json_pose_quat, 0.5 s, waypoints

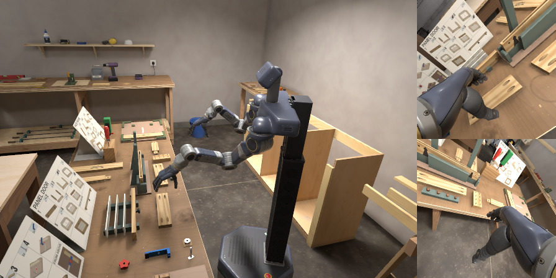R 463 -242 204, 0 0 -100, 100 0 0, 96, tips 15 -12 123, 21 106 124, 4 106 125, -13 107 122, -28 104 102. L 533 263 118, 0 -1 -100, -96 -28 0, 82, tips 15 1 124, 21 -96 126, 4 -96 125, -12 -97 122, -28 -97 106. Base. Camera 151 1337 924, 14 -90 -42, -99 -17 3
{"right": {"position": [0.463, -0.242, 0.204], "rotation": [0.002, -0.707, -0.707, 0.000], "gripper": 0.096, "thumb": [0.015, -0.012, 0.123], "index": [0.021, 0.106, 0.124], "middle": [0.004, 0.106, 0.125], "ring": [-0.013, 0.107, 0.122], "little": [-0.028, 0.104, 0.102]}, "left": {"position": [0.533, 0.263, 0.118], "rotation": [0.003, 0.800, -0.600, 0.002], "gripper": 0.082, "thumb": [0.015, 0.001, 0.124], "index": [0.021, -0.096, 0.126], "middle": [0.004, -0.096, 0.125], "ring": [-0.012, -0.097, 0.122], "little": [-0.028, -0.097, 0.106]}, "base": [0.000, 0.000, 0.000]}

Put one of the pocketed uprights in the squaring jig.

{"right": {"position": [0.462, -0.242, 0.205], "rotation": [0.001, -0.707, -0.707, 0.000]}, "left": {"position": [0.537, 0.314, 0.071], "rotation": [0.001, 0.832, -0.554, -0.001], "gripper": 0.084, "thumb": [0.015, 0.003, 0.124], "index": [0.021, -0.097, 0.126], "little": [-0.028, -0.098, 0.106]}}
